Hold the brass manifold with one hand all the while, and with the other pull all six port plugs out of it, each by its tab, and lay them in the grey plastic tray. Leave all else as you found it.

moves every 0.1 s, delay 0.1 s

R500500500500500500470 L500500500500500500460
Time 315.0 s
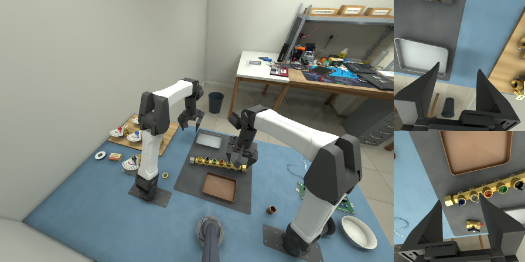C545 R546637325499600499404499528075 L492637378502600499405502530075

R500502498497504501500 L502498497502497500460
R501506495492511501500 L506494493504493500460
R502508495489518503500 L510492487505490500500
R503510496486524504500 L513490481505488500500
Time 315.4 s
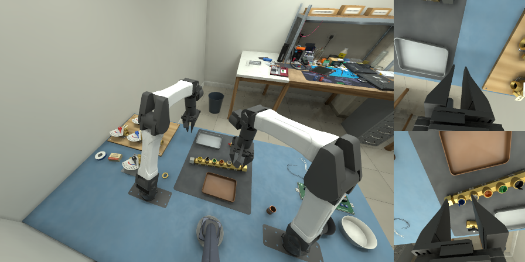C545 R546637325497600497405498532045 L492637376501600498404502527020

R505511497484527504500 L515488477506487500500
R504512497484528503500 L514488476506487499500
R503511497484527503500 L513490474505486500500
R503510498485526503500 L512493474505486500500
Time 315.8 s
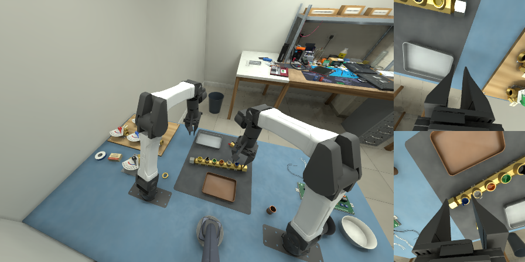C545 R548638326492599490415498553045 L496635368502600499402502519020

R503509498485526503500 L511494473505485500500
R504509499485526503500 L510495472505485500500
R505509500485525503500 L510495473505485499500
R505509500484525503500 L510495474505485499500
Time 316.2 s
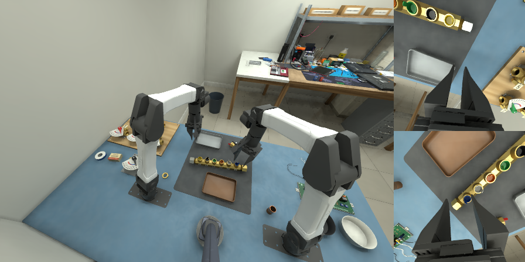C545 R550639329485598485431501572045 L500635358501600500400501507020

R505509500484525504500 L510497475505485499500
R505508500484525504500 L509499475505485499500
R506507501484525504500 L508501475505485498500
R506507501484525503500 L508503476505485498500
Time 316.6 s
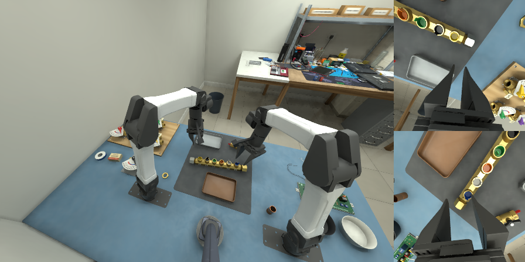C545 R552639331479596481445504584045 L502635351501600500400501497020

R507507501484525503500 L506506477506487498500
R506507502484525503500 L505510478505489498500
R507507502483525503500 L502513481
R507508503483525503500 L500514486504494499500
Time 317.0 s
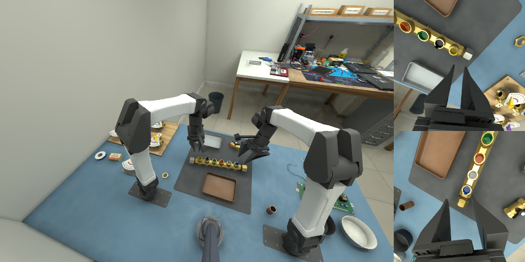C545 R555640333471593478466512593045 L502638341501600501401501488020

R508509503482525503500 L499513492504496500500
R508509504482525504500 L500509497504497500500
R508510503482525504500 L501506500
R508510503482524503500 L501502502
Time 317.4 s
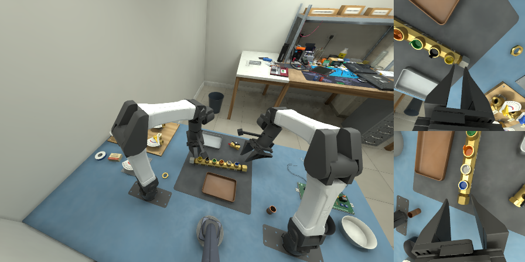C545 R558641336465590475484520597045 L502641339499600500401499486020

R509512502482523503500
R509514501481522502500
R509517499481520501500
R508520497481517501500
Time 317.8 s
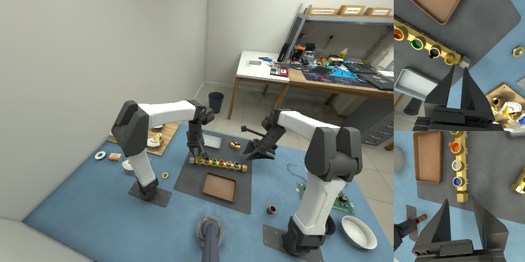C545 R561643338459587473501530595045 L502642340500600501401500485020

R505519495483512501500 L500499501503499499500
R502517493485509501500
R500513493488506501500
hold
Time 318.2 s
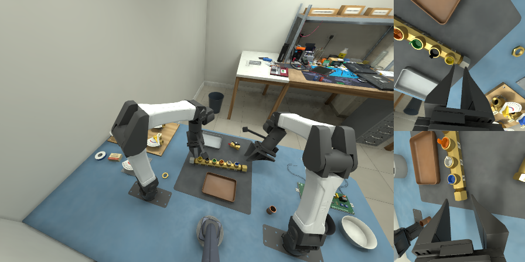C545 R563647338457584469509539592045 L502642340500600501401500485020

hold
R500509493492503501500
R500522492493501497500
R501535490493499493500
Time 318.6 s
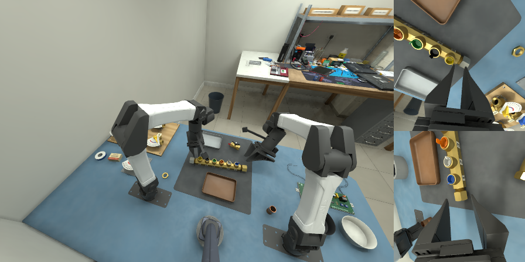C545 R563647338456584468510540591045 L502642340500600501401500485020

R500544488493498492500
R500545489494497492500
R499532490498497494500
R499518492502498495500
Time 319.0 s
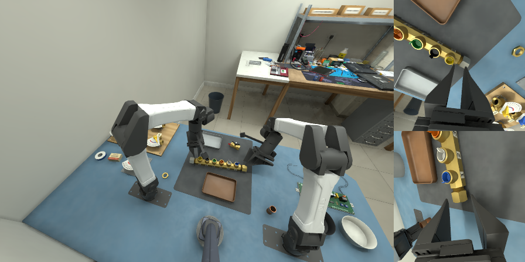C545 R562656334461584462510545589045 L502642340500600501401500485020

R500509492
R500505494503500497500
hold
hold
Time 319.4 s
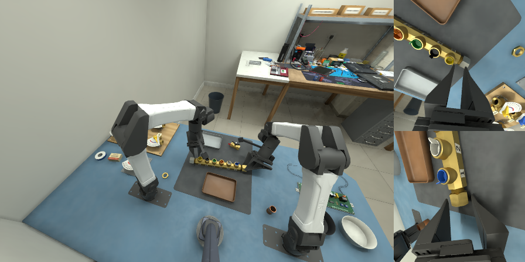C545 R562660331462584460511547588045 L502642340500600501401500485020

hold
R500496501503500498460 L509503510504505498500
R501499500502500498460 L517507516504510498500
R507506502503499494464 L513514513502511499500
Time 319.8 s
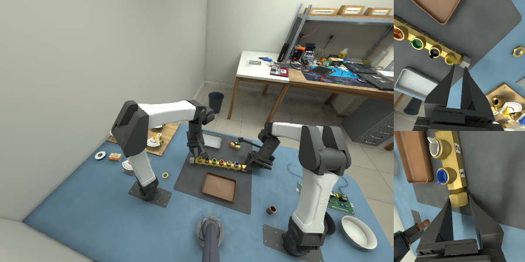C545 R562659332462584461511546588031 L502642340500600501401501487020

R513516504504499490500 L508520508500510502500
R519525506505498485500 L503518503
R524532508506498482500
R524533509506498481500 L499509499500504502500
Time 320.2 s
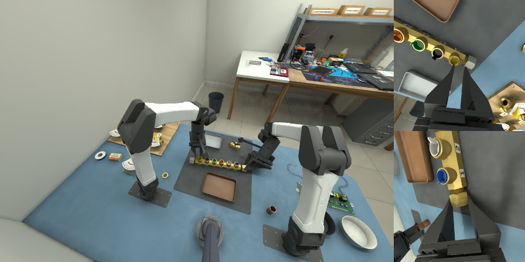C545 R563660332463584461511545588031 L504645342500600501400500493020

R524533508
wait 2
R524532508 L501512500501501501500
L503516501502500500500
L502520500
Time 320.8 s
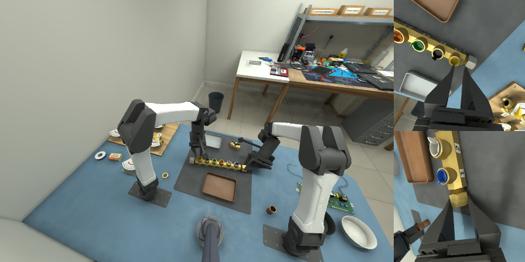C545 R563660332463585461511545588031 L504646342501600501400501493020

L501521498
L501518499501499501500
L501514499
L501511500
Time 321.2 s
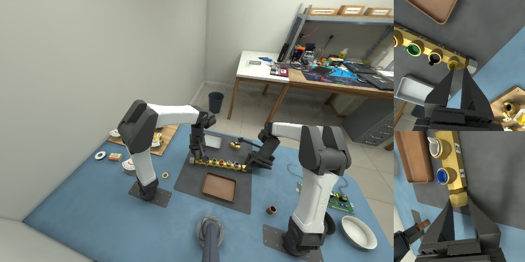C545 R563660332463585461511545588031 L504650341501600501400501493020

hold
hold
hold
L500507499500500502480
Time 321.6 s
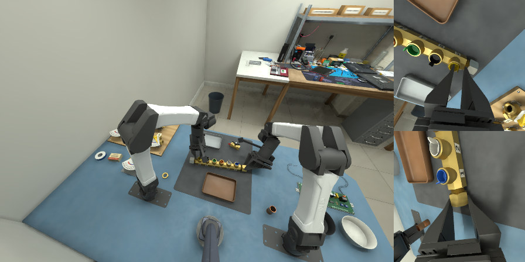C545 R563660332463585461511545588031 L505650342501600502400501493020

hold
hold
hold
L498506499500501502500
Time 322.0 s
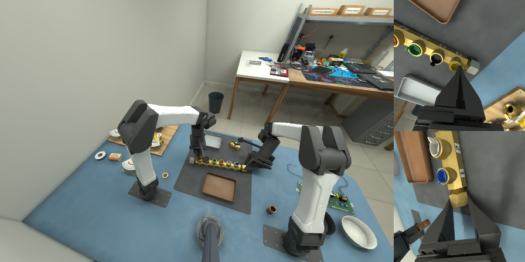C545 R563660332463585461511545588031 L505650342502600502400502493000

L499501499500508502500
L500496500501517501500
L500493501501525501500
L500490502501531502500
L501489504501534502500
L501489504501536502500
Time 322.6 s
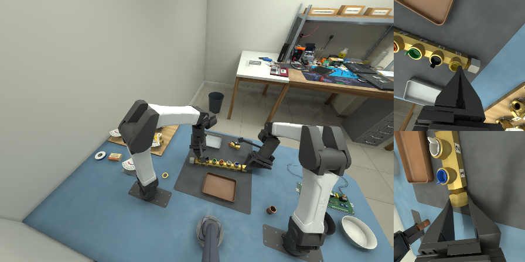C545 R563660332463585461511545588031 L505650342501600502401501512000

L501489505502536501500
L501489505502537501500
L501490505502537501500
L501490505501537501500
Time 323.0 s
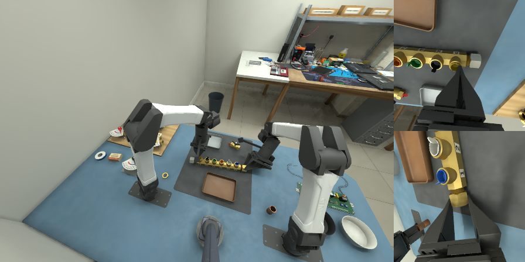C545 R563660332464585461511545588031 L505649343501600503409500541000

L501490505501537502500
L501490505501536502500
L500490505501536502500
L499490504501534503500
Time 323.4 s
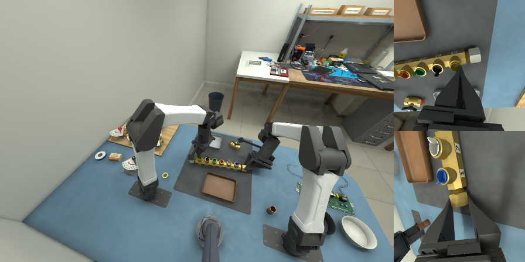C545 R563660332464585461512545588031 L505648343501600503422499563000

L501490503501530502500
L503490503502524502500
L503492502502518502500
hold
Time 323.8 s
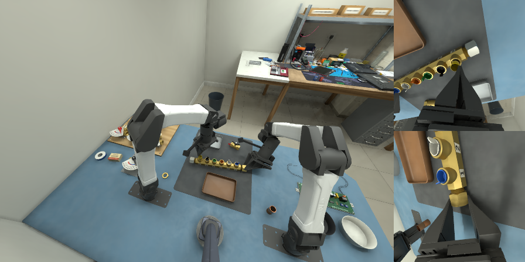C545 R563660332464585461512545588031 L506646344502600504442498581000

hold
hold
L498491509499508504500
L497485517498513505500
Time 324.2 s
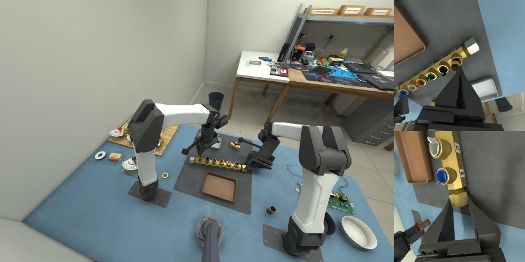C545 R563660332464585461512545588031 L506645344502600504446498584000

L503483530498518505500
L509488540498522505500
L515497547497524504500
L520505549496526502500
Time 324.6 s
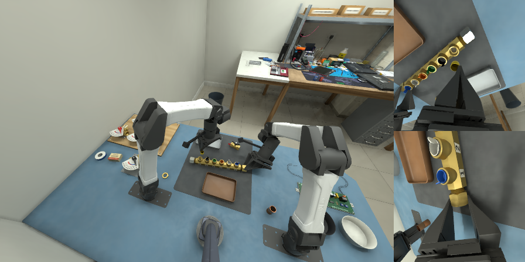C545 R563660332464585461512545588031 L509640352502600504457498590000

L523513552496527501500
L524518553497526500500
L525528555499524498500
L524537553501520497500
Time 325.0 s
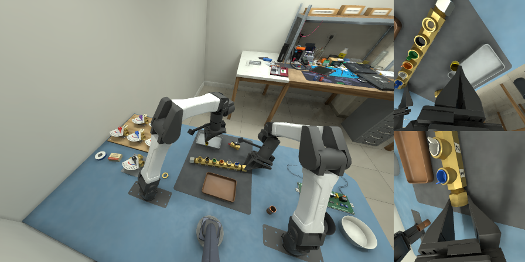C545 R563660332464585461512545588031 L518644370503600504479497598000

L514546538499515500500
L505549523496511502500
L501543511496508502500
L499534505496505501500
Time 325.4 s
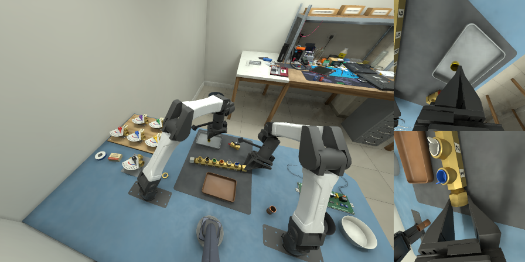C545 R563660332464585461512545588031 L520654378501600502489498599000

L498525501
L497521499
L497518499497501501500
hold
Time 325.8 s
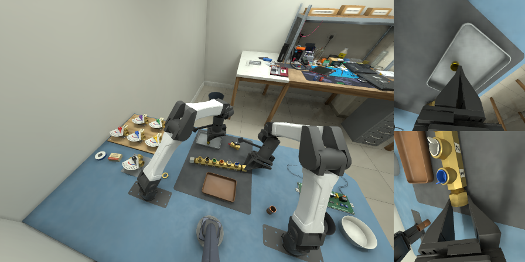C545 R563660332464585461512545588031 L520658378501600502492499600000

hold
L495505497496501502520
L494492494495502503500
L500472490498505500500
L508452486501510497500
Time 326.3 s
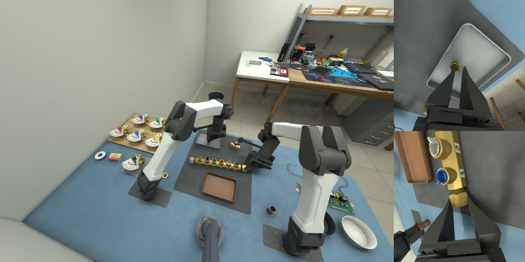C545 R563660332464585461512545588031 L519658378499600501492499600020

L517447476503516493500
L520447463504521492500
L520450449504526491500
L512461438503528493500
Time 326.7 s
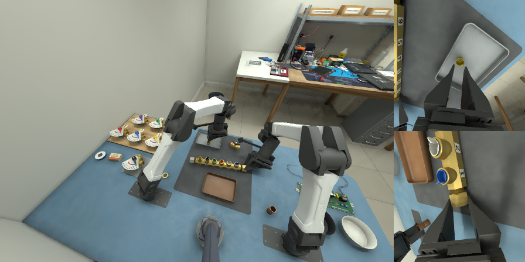C545 R563660332464585461512545588031 L523647373503600503504497600020

L500478434501529496500
L494491437500528497500
L492500445500525496500
L494504454501521495500
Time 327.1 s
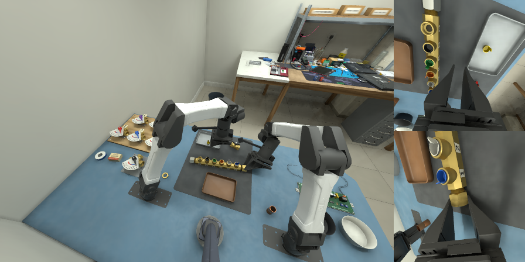C545 R563660332464585461512545588031 L522641353504600502530497595020

L496510467501516495500
L498515479500511496500
L500516489
L501514494
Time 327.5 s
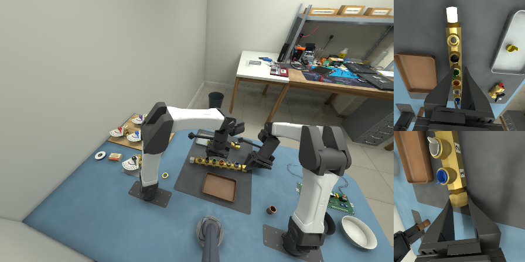C545 R563660332464585461512545588031 L518646342502600501544498590020

L503509496500503496500
L504503496
hold
hold
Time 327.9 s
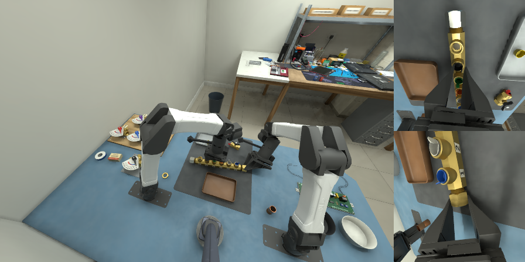C545 R563660332464585461512545588031 L517649342502600501544498590020

L504497496
hold
L504497496500502496480
L503496496
hold
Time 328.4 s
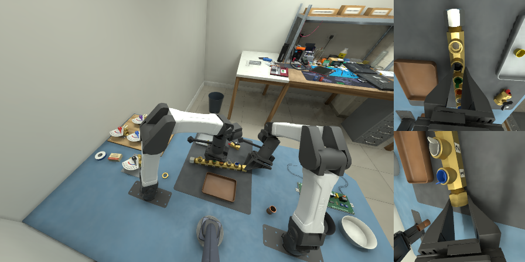C545 R563660332464585461512545588031 L518649342503600502544497590002

L502496493498502497500
L501496494498501497500
L501493496498494498500
L500491498498486498500
L499489500498477498500
L500488500498470498500
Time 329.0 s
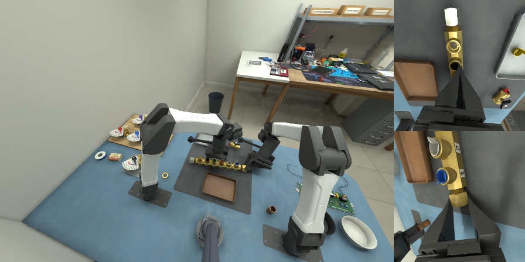C545 R563660332464585461512545588031 L517649343503600502541497591000

L501487500498467498500
L501487500497465498500
L502486500497464498500
L502486499497464497500
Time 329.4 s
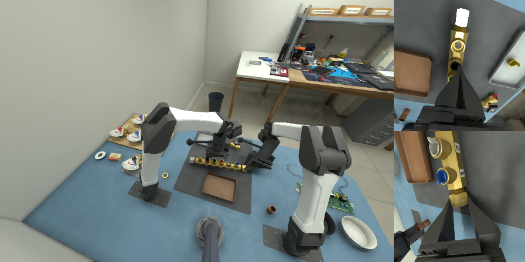C545 R563660332464585461512545588031 L517649343502600502517498599000

L502487499498464497500
L502487498498464497500
L502487497497464498500
L501487496497464498500
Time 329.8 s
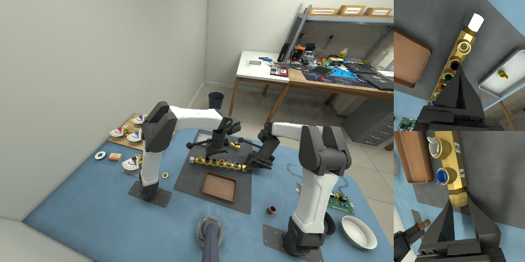C545 R563660332464585461512545588031 L516647343503600502483499599000

L502480499498468495500
L501474501499472493500
L502473502500479492500
hold
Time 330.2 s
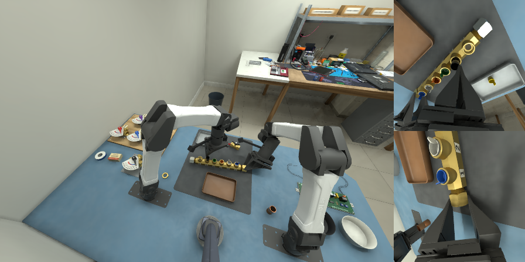C545 R563660332464585461512545588031 L516645344504600502459500591000

hold
hold
L505490505498494499500
L509493513496491501500
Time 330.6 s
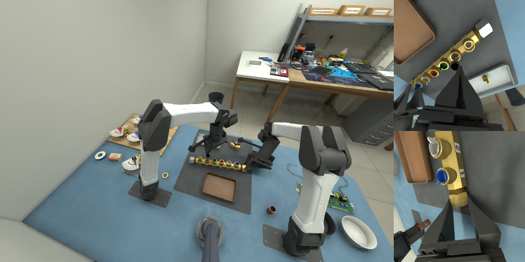C545 R563660332464585461512545588031 L516642344507600503454500589000

L517496528497487500500
L523504541497483499500
L527514552498481497500
L531519559500480494500
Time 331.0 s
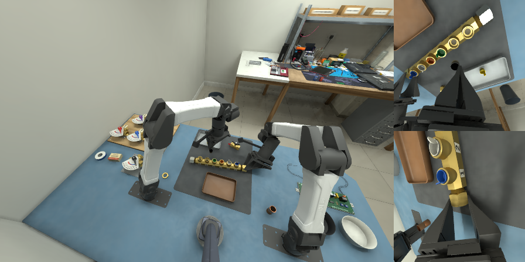C545 R563660332464585461512545588031 L522641355509599505444500583000

L532526562501481492500
L528533559501482493500
L517543544499485496500
L507548527496489499500
